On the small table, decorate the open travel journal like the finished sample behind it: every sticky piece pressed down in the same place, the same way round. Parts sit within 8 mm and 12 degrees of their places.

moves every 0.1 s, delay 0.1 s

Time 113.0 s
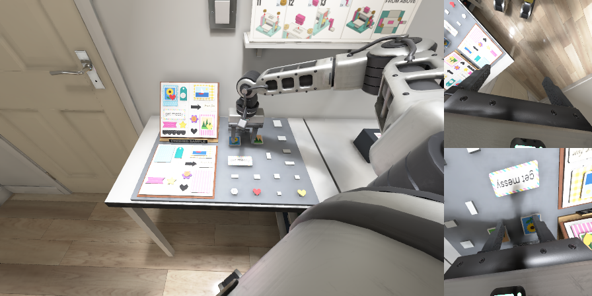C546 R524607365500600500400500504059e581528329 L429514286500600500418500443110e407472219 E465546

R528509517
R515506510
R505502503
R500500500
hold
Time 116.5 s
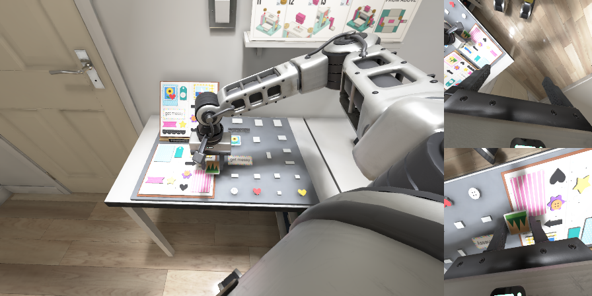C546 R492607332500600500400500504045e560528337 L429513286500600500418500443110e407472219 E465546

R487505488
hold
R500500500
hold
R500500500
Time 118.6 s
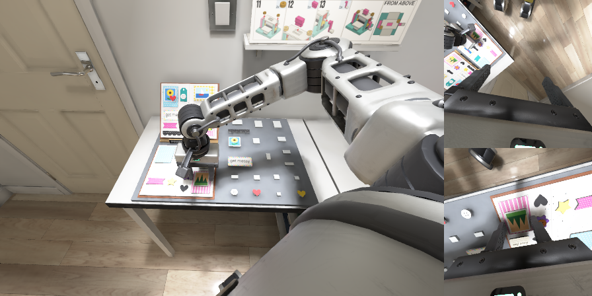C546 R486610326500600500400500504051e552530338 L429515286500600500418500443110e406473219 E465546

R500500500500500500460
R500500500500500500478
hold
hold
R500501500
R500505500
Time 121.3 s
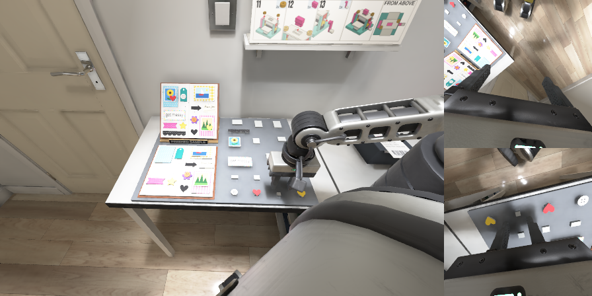C546 R548609316500600500400500504037e613530295 L429515286500600500418500443110e406473219 E465546

R532509495e510497465
R517507498
hold
R501500500
R500500500
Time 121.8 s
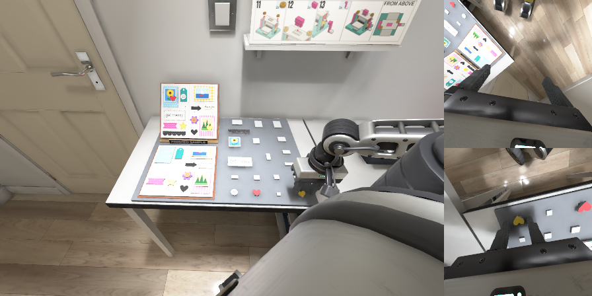C546 R562611314500600500400500504037e618529279 L429515286500600500418500443110e406473219 E465546

R500501500500501500500
R499505501500503500500
R499508502500505500500
R499506501
R499503500
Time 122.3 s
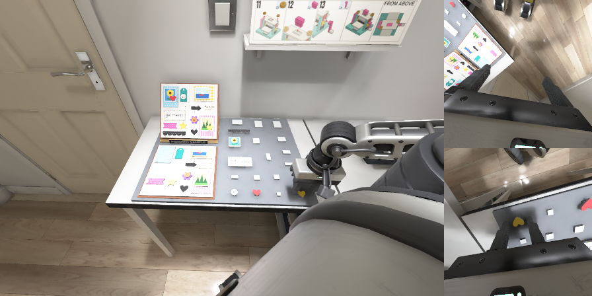C546 R562614314500600500400500508037e618529280 L429515286500600500418500443110e406473219 E465546

hold
hold
R500500501500501500482
hold
R500500500500500500500
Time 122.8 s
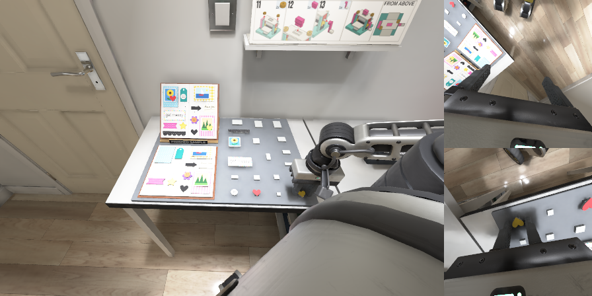C546 R561614314500600500400500509023e618529281 L429515286500600500418500443110e406473219 E465546

R500500500
hold
R500500500500500500495
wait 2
R500495500
R498489500
R487487501
R473489503500499500500
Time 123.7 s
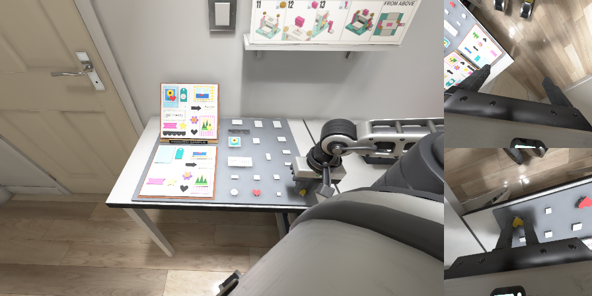C546 R561611314500600500400500509023e618529280 L429515286500600500418500443110e406473219 E465546

R458494505
R449498506
R445500506500499500500
R444500506
R444500506500499501500
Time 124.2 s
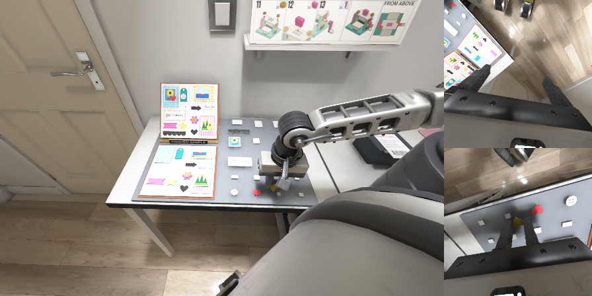C546 R536609317501600500400501507023e606530306 L429515286500600500418500443110e406473219 E465546

R444500506e443496549
R444500506500499501500e441494541
R444499507500499500500
R444499506
R446500505500498501500
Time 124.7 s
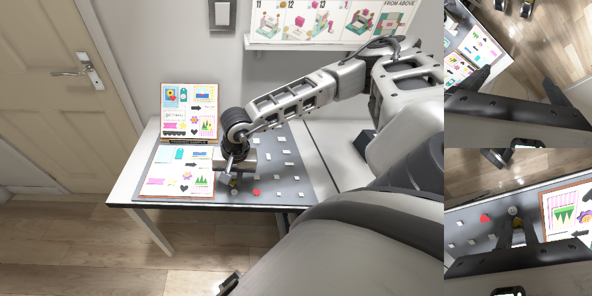C546 R507609321501600500400501506023e576528332 L429515286500600500418500443110e407473219 E465546

R454503505500498501500
R465504504
R481503502
hold
hold
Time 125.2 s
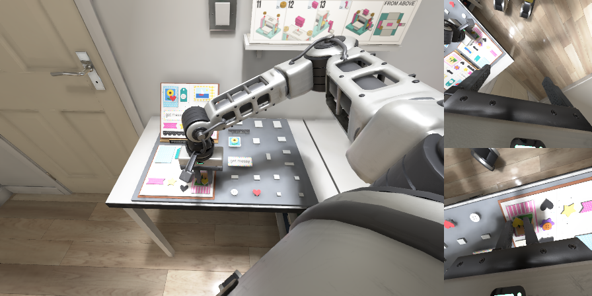C546 R488610323500600500400500505023e555530337 L429515286500600500418500443110e407473219 E465546

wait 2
R500500500
R500501500500501500500
R500504500500502500500
R500505500500503500500
hold
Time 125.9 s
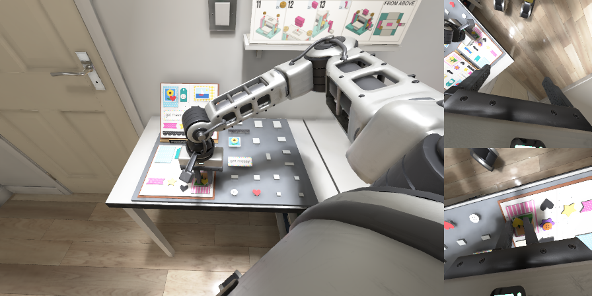C546 R489611323500600500400500506023e554530337 L429515286500600500418500443110e406473219 E465546

R500502500500500500510
R500501500500500500507
hold
hold
R500498500
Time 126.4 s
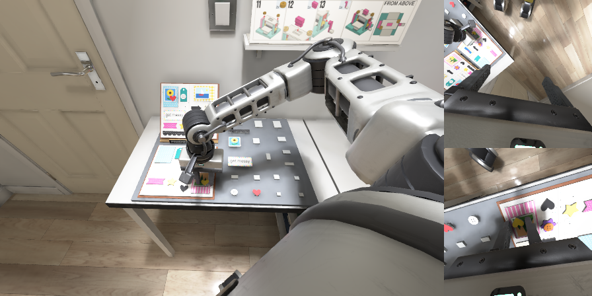C546 R489612323500600500400500508030e554531337 L429515286500600500418500443110e406473219 E465546

R500494500
R500493499
R500496498
R500499498
hold
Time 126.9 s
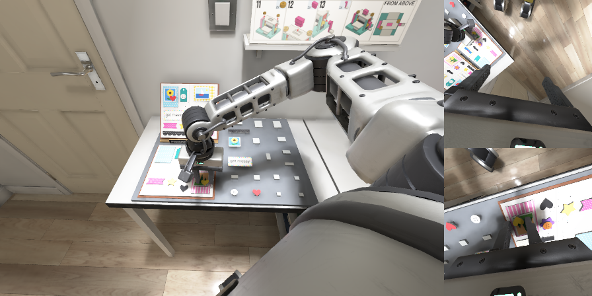C546 R489610323500600500400500508030e555530337 L429515286500600500418500443110e406473219 E465546

R500500499
R500500499500500500470
hold
hold
hold
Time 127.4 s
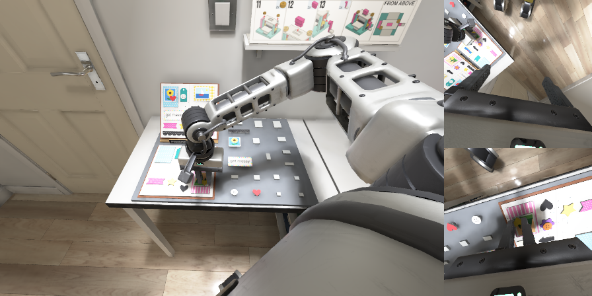C546 R489609322500600500400500508001e555530337 L429515286500600500418500443110e406473219 E465546

R500501500
R500505500
R500508500
R500507500
hold
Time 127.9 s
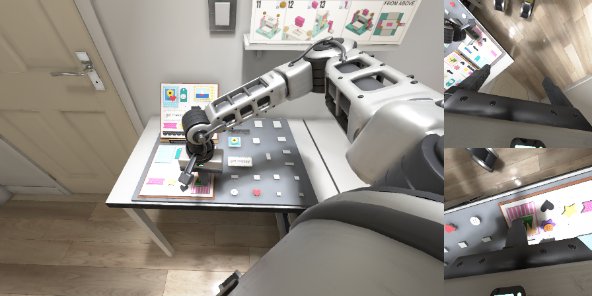C546 R488611322500600500400500508000e554530338 L429515286500600500418500443110e406473219 E465546

hold
R500499500
R504495499500500500533
R522493494500499500500
R541496488500498500500e539494493
R551503485500497500500e547498488
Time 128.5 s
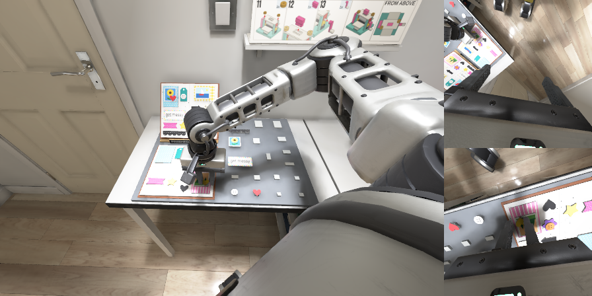C546 R492609321500600500400500507033e558530337 L429515286500600500418500443110e407473219 E465546

R549508485500497500500e547502485
R531507490
hold
R500500500
R500500501
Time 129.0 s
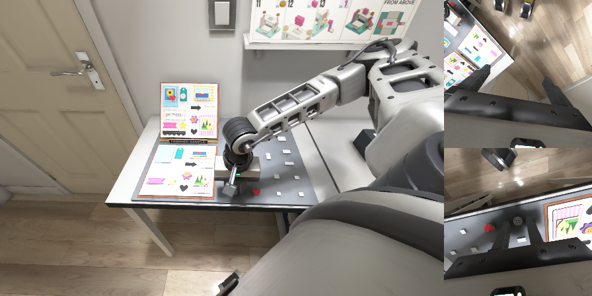C546 R511611315500600501400500504033e576529332 L429514286500600500418500443110e406473219 E465546

hold
R500501500
R500505500
R501508501
R501507501
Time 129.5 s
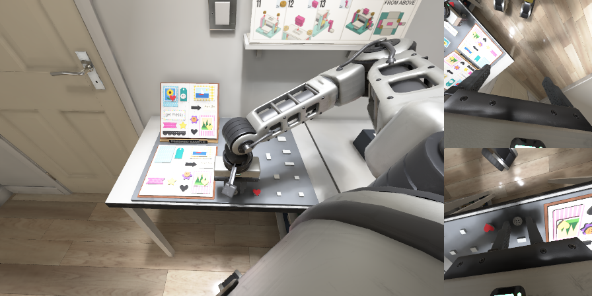C546 R511612315500600500400500504033e576530332 L429514286500600500418500443110e407473219 E465546

R500503500
hold
hold
R500500500500500500482
hold
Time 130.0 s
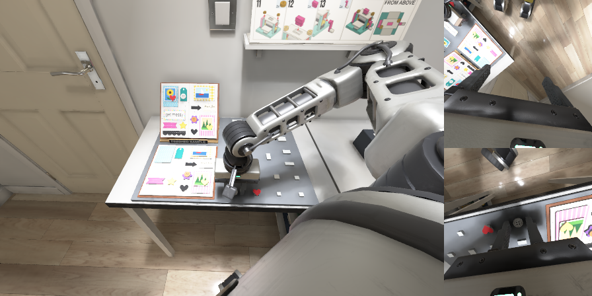C546 R511613316500600500400500504033e575530332 L429514286500600500418500443110e407473219 E465546

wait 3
R500500500500500500495
hold
hold
R500495500
R498490501
R489487508
R479489516
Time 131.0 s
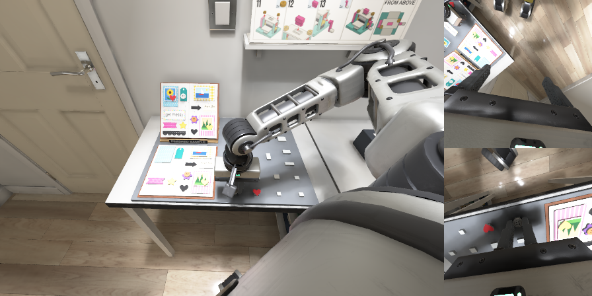C546 R511611316500600500400500504019e576530332 L429514286500600500418500443110e407473219 E465546

R468493525
R460498531e464495512
R457500534
R456500534
R457500534
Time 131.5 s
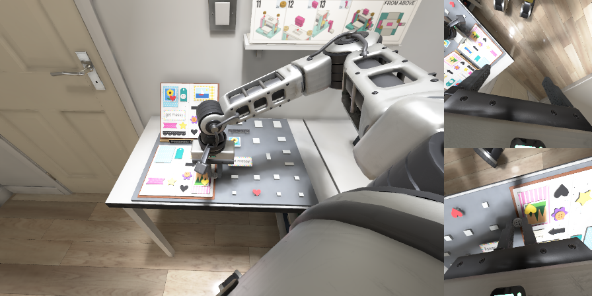C546 R494609329500600500400500504019e560528337 L429515286500600500418500443110e407473219 E465546

R457500534
R457500534
R458501533
R464502529
R473503522
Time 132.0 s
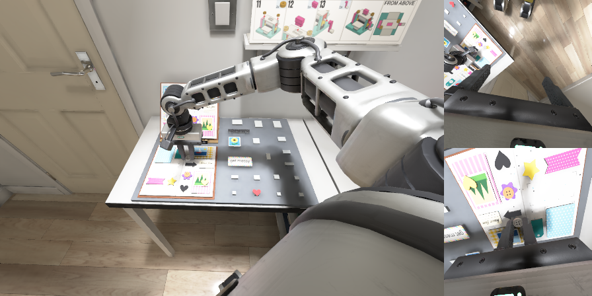C546 R471609347500600500400500504019e538531338 L429515286500600500418500443110e407473219 E465546

R485502512
hold
hold
hold
hold
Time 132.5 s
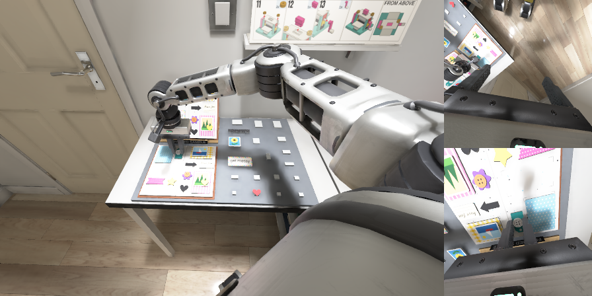C546 R463609353500600500400500504019e530533336 L429515286500600500418500443110e406473219 E465546

hold
R500505500
R500509501
R500508500
R500504500500501500510
R500501500500501500507
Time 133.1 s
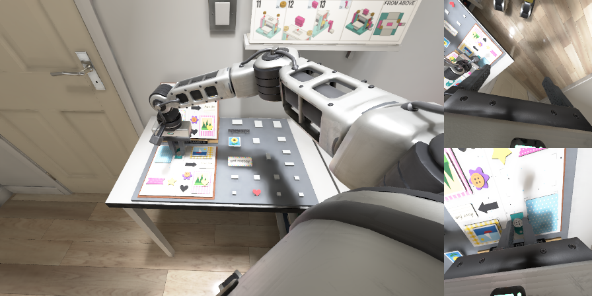C546 R463612353500600500400500504019e530534336 L429515286500600500418500443110e407473219 E465546

hold
hold
hold
R500496500
R500493500
R500494500
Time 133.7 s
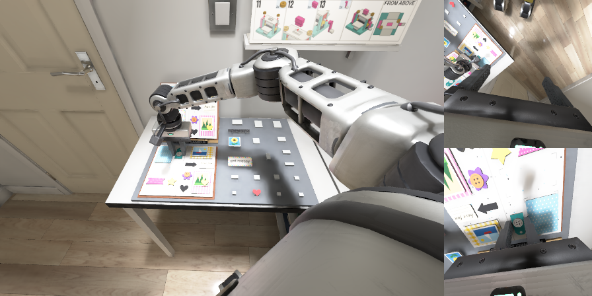C546 R463612353500600500400500505026e530534336 L429515286500600500418500443110e406473219 E465546

hold
hold
R500500500500500500474
hold
hold
